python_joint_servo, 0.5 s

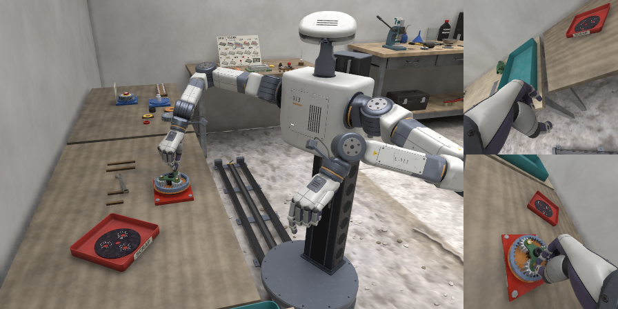R joints 112 83 -124 121 -110 44 -153, 482 -333 86, 0 0 -100, 94 33 0, 0, tips 16 40 123, 17 53 124, 6 44 67, -10 40 59, -21 39 54. L joints 64 72 -55 126 65 -75 43, 495 276 163, 0 0 -100, -99 17 0, 32, tips 15 -14 124, 15 -79 126, 6 -43 74, -9 -40 66, -21 -39 60. Torso joints 612. Base. Camera 1109 682 705, -61 -67 -44, -74 67 -1
right.servo_j([1.963, 1.443, -2.164, 2.119, -1.925, 0.773, -2.662])
right.gripper.move(0.000)
right.move_thumb(0.016, 0.040, 0.123)
right.move_index(0.017, 0.053, 0.124)
right.move_middle(0.006, 0.044, 0.067)
right.move_ring(-0.010, 0.040, 0.059)
right.move_little(-0.021, 0.039, 0.054)
left.servo_j([1.111, 1.248, -0.962, 2.197, 1.127, -1.304, 0.742])
left.gripper.move(0.032)
left.move_thumb(0.015, -0.014, 0.124)
left.move_index(0.015, -0.079, 0.126)
left.move_middle(0.006, -0.043, 0.074)
left.move_ring(-0.009, -0.040, 0.066)
left.move_little(-0.021, -0.039, 0.060)
torso.move(0.612)
base.move(0.000, 0.000, 0.000)

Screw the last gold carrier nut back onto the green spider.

right.servo_j([1.844, 1.363, -2.067, 2.214, -2.276, 1.062, -1.915])
right.move_thumb(0.016, 0.044, 0.122)
right.move_index(0.017, 0.047, 0.122)
right.move_middle(0.006, 0.045, 0.064)
right.move_ring(-0.011, 0.042, 0.056)
right.move_little(-0.021, 0.041, 0.052)
left.servo_j([1.119, 1.242, -0.959, 2.193, 1.133, -1.315, 0.740])
left.move_thumb(0.015, -0.014, 0.125)
left.move_ring(-0.010, -0.040, 0.066)
torso.move(0.609)
